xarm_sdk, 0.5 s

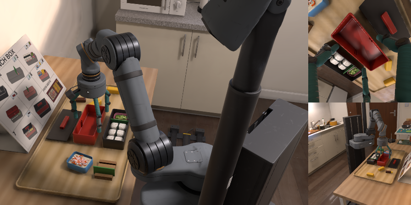R 536 16 877, 0 0 -100, 82 57 -1, 128. Base. Camera -215 601 1672, 50 -63 -59, -75 -66 7
arm.set_servo_cartesian([536.0, 15.7, 876.9, -179.7, 0.1, 124.9])
arm.set_gripper_position(850)
base.move(0.0, 0.0, 0.0)

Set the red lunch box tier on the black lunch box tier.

arm.set_servo_cartesian([536.1, 15.7, 869.2, -179.8, 0.2, 124.9])
